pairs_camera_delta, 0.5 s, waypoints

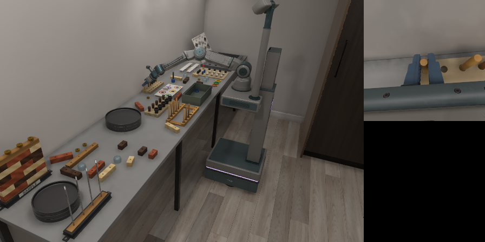R -330 -317 2373, -67 46 59, 40 -44 80, 11. Base. Camera 980, 3 -87 -50

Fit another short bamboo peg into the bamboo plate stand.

position x=+1 y=-36 z=-20 rotation rx=+0.3 ry=-0.2 rz=-0.2 grip=-11 | base forward=+0 left=+0 turn_left=+0.0
